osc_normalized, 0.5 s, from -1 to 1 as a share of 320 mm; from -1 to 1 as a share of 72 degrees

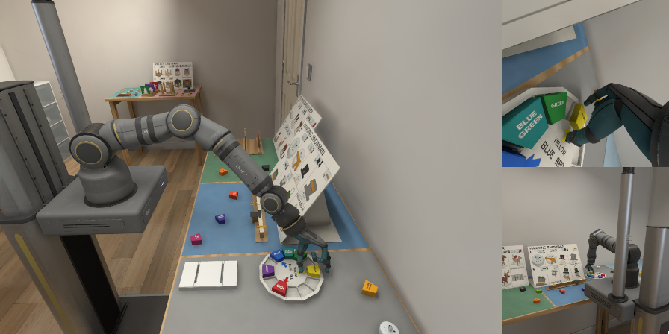R 650 -188 804, -2 -47 -88, 100 -3 -1, 38, tips 12 5 105, 13 74 105, 5 37 57. Base. Camera 484 -692 1386, 0 88 -47, 100 -2 -2

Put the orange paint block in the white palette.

[-0.145, 0.091, 0.181, 0.118, 0.091, 0.024, 0.06, -0.001, 0.019, 0.004, 0.000, -0.004, 0.001, 0.000, -0.002, 0.011, 0.000, 0.000, 0.000]
